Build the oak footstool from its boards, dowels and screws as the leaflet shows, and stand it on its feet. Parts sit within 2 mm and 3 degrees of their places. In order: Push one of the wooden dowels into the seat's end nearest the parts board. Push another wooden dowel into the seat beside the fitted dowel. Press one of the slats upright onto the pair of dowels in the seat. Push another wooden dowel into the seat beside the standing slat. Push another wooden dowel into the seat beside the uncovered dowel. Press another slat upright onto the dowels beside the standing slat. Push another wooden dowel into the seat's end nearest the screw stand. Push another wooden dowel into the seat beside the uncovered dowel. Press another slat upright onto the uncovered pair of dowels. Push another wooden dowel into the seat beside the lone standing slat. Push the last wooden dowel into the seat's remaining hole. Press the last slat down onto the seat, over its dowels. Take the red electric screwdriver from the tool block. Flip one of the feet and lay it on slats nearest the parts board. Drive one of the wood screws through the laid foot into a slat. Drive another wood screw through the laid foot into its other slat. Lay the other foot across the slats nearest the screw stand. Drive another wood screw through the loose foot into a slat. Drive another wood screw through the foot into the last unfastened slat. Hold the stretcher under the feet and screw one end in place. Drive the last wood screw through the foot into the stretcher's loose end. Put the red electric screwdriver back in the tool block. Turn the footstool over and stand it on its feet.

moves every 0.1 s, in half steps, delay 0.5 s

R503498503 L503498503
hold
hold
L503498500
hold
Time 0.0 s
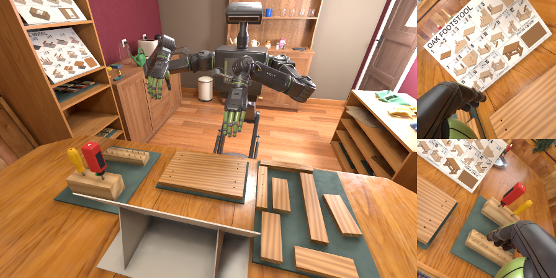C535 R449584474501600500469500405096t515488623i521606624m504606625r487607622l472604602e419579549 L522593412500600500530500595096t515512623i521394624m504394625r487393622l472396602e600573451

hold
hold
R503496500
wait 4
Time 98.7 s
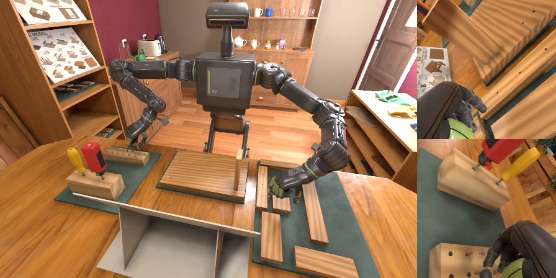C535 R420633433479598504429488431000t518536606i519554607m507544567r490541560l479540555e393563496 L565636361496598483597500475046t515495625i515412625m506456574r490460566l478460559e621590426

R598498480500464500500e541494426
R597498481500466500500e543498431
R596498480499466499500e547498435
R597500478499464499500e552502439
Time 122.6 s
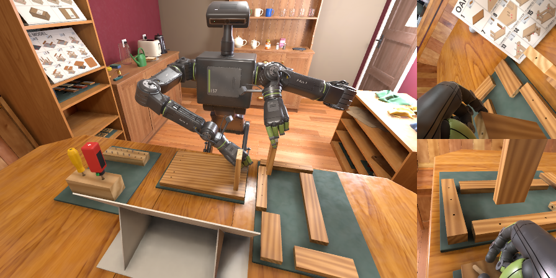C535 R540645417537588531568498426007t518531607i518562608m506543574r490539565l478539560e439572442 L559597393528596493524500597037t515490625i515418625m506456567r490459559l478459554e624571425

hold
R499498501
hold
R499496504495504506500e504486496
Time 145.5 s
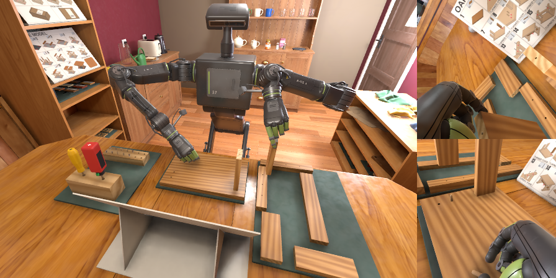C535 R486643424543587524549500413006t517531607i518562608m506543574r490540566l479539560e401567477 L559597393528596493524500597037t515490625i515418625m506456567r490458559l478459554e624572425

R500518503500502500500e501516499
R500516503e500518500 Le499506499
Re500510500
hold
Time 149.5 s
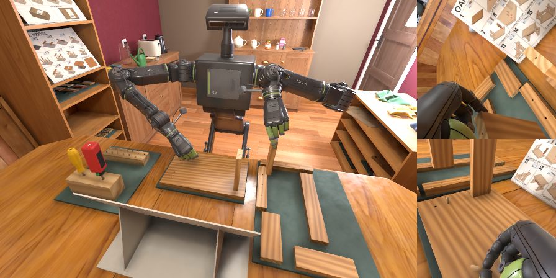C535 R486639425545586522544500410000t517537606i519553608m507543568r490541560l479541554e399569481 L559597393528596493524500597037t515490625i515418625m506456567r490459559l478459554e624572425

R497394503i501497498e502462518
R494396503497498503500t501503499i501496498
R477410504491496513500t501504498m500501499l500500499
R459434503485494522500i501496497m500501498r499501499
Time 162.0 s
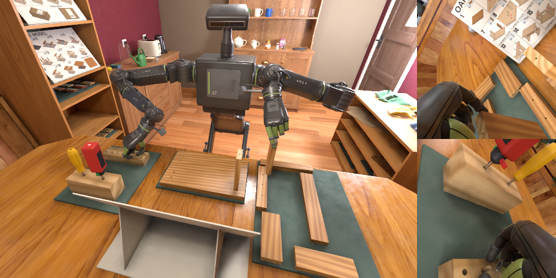C535 R415644427480598505426488433004t517533606i518561608m506544574r490540566l478539559e393576496 L559597393528596493524500597037t516489624i515418626m506456567r490458559l478459554e624572425

Rt501500498i500498498m500500499r500500499l501500499
Rt501502498m500500497r500500497l501501497
R501488501i500497499
R501474501m500500497r500500497l501500497
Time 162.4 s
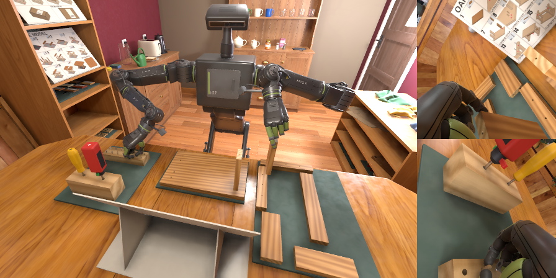C535 R415644427480598505426488433000t517537606i519555608m506544574r490540566l478539559e393576496 L559597393528596493524500597037t516489624i515418626m506456567r490458559l478459554e624572425

R500460503t500502500m500500497r500500497l500500498e497480506
R503452503500498500500t500503500m500500497l500501498
R528454499500490500500m500500497r500501498
R561462497500480500500t500503499i501497498l500501499 Lt499494500
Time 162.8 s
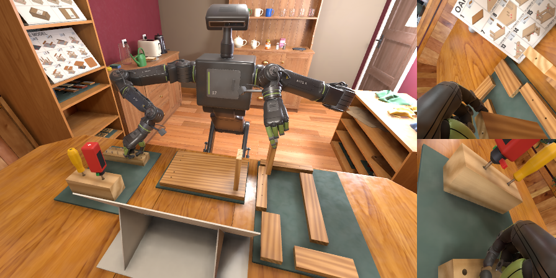C535 R415644427480598505426488433000t518536605i519554607m506544572r490540564l479539557e393576496 L559597393528596493524500597037t516489624i515418626m506456567r490458559l478459554e624572425

R586476493500472500500
R599490491501468501500r500501499
R603498492501466501500e523500434
R603498492500464500500e525494436
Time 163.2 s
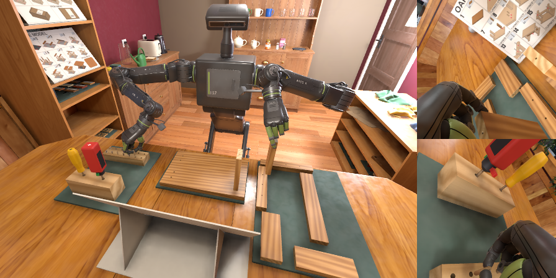C535 R416635427480598504427488432000t518536606i519553608m506544568r490540561l479540554e393572497 L559597393528596493524500597037t516489624i515418626m506456567r490459559l478459554e624572425

R600498492499466499500
R602498494500466500500
R602498494500466500500
R603498492500464500500e547500432
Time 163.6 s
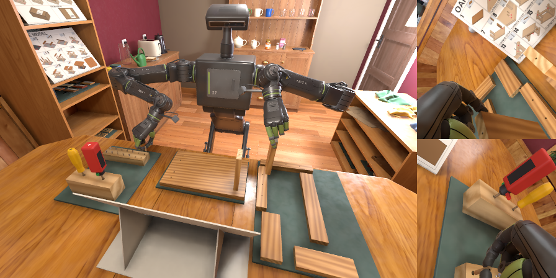C535 R435631424479598500444488418000t518536606i519553608m506544567r490541560l478541554e397572485 L559597393528596493524500597037t515490624i515418626m506456567r490458559l478459554e624572425

R602498491499464499500e552496436
R600496492499466499500
R600498492501466499500
R600498492501466499500e558500447
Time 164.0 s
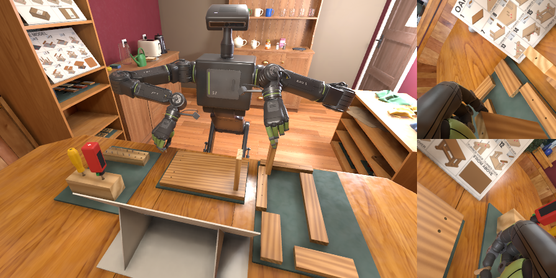C535 R457631422479598495467488406000t518536606i519553608m506544567r490541559l478541554e405573470 L559597393528596493524500597037t515490624i515418626m506456567r490458559l478459554e624572425

R602498494499464499500e559498451
R600496492499464499500e559500457
R600496492499466499500e562500460
R600498492499466499500e564502464
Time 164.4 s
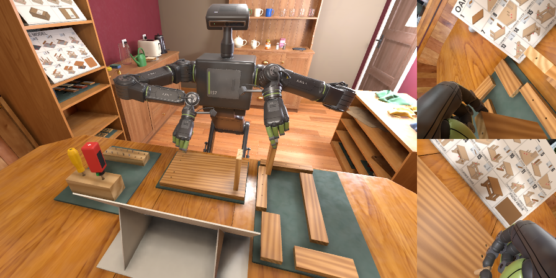C535 R480631420481598489493488401000t518536606i519553608m506544567r490541559l478541554e417573457 L559597393528596493524500597037t515490624i515418626m506456567r490459559l478459554e624572425

R599498491500466500500e563502468
R599498491501466499500e561500473
R590508494500468497500e556506478
R576522495499472499500
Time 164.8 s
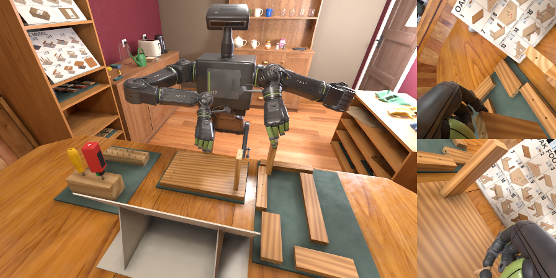C535 R503631417485598485519488403000t518536606i519553608m506544567r490541559l478541554e431573446 L559597393528596493524500597037t515490624i515418626m506456567r490459559l478459554e624572425

R549536497499482499500
R523544499499492499500
R504534501
hold
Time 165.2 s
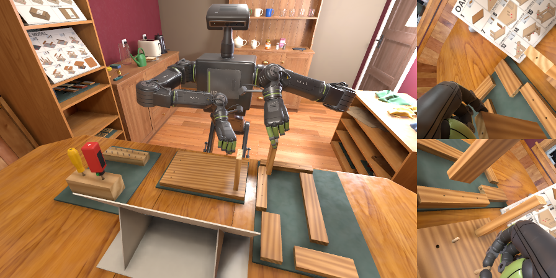C535 R525631415489598483543489411000t518536606i519553608m506544567r490541559l478541554e445573440 L559597393528596493524500597037t515490624i515418626m506456567r490458559l478459554e624573424

Lt501494500
hold
hold
hold
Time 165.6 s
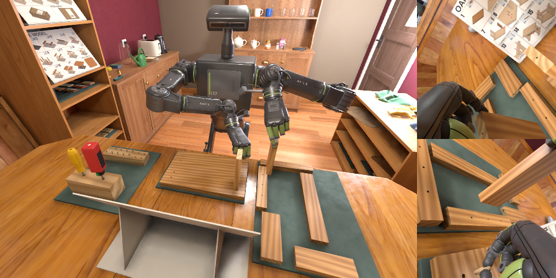C535 R535640414491598481553489416000t518536606i519553608m506544567r490541559l478541554e450579439 L559597393528596493524500597037t515490624i515418626m506456567r490458559l478459554e624573424

hold
hold
hold
hold
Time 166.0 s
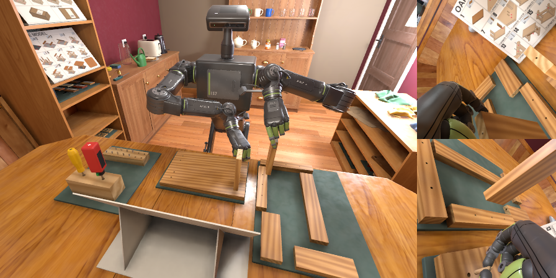C535 R535640414491598481553488416000t518536606i519553608m506544567r490541559l478541554e450579439 L559597393528596493524500597037t516490625i515418626m506456567r490459559l478459554e624573424

hold
R500500503
R500504506t501504498i500497499m500500499r500501499l500500499
R500510508
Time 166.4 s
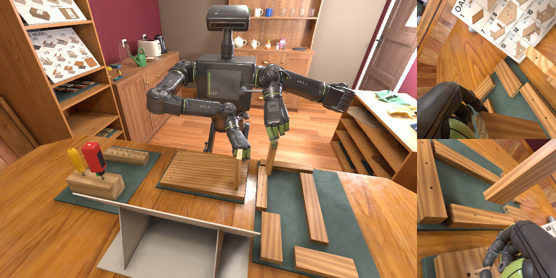C535 R535640414491598481553488416000t518536606i519553608m506544567r490541559l478541554e450579439 L559597393528596493524500597037t516490625i515418626m506456567r490459559l478459554e624573424

R499510507m500500498
R497506503r500500499
R499504499
R497504497
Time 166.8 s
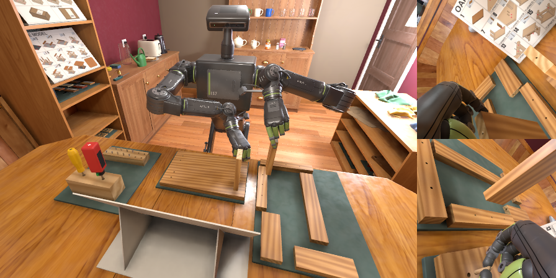C535 R535641414491598481553488416000t518537606i519553608m506544567r490541559l478541554e450580439 L559597393528596493524500597037t516490625i515418626m506456567r490459559l478459554e624573424

R497504500
R499504501
hold
hold
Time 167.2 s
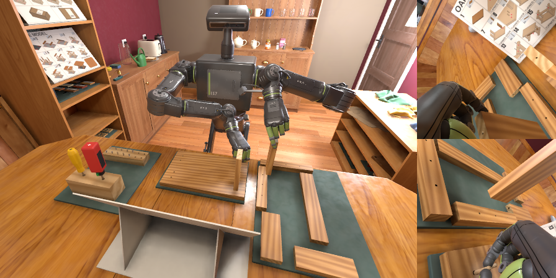C535 R535643415491598481553488416000t518537606i519553608m506544565r490542558l478541553e450581439 L559597393528596493524500597037t516490625i515418626m506456567r490458559l478459554e624573424

hold
hold
hold
R499498504
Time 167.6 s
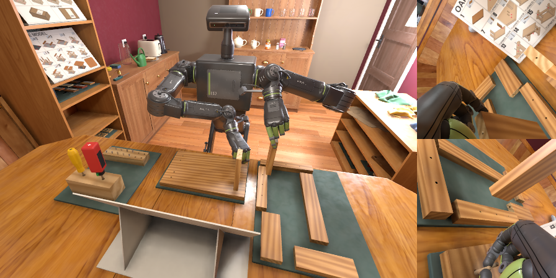C535 R535644414491598480553488416000t518537606i519554608m506544565r490542558l478541553e450582439 L559597393528596493524500597037t516490625i515418626m506456567r490459559l478459554e624573424

hold
R497498503
Rt500502499
Rt500501500i501497499m500500501r500500501
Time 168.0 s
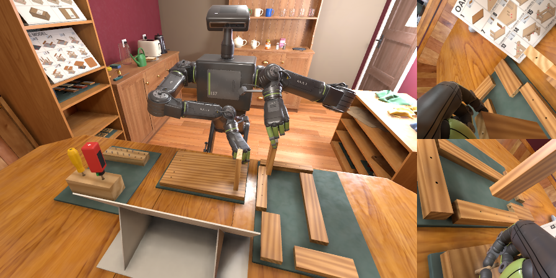C535 R535644414491598481553488416000t518537606i519554608m506544565r490542558l478541553e450582439 L559597393528596493524500597037t516490625i515418626m506456567r490458559l478459554e624573424

Rm500500502l501500501
Rt500504498i501495497m500500501
R497500503t500505498i501493496m500500499r499500499l500500499
R497502506t500506497m500501498r499501498l500501498
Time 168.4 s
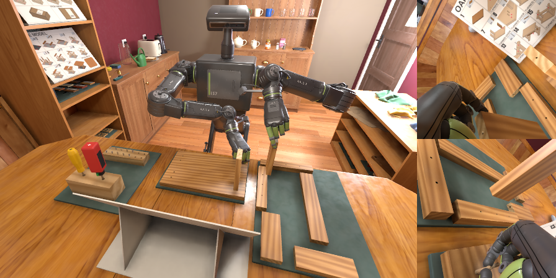C535 R535644414491598481553488416000t518537606i519554608m506544565r490542558l478541553e450582439 L559597393528596493524500597037t516490625i515418626m506456567r490458559l478459554e624573424

R497506506i501493496m500501498
Rm500501498r500501498
R497504506l500500499
hold
hold
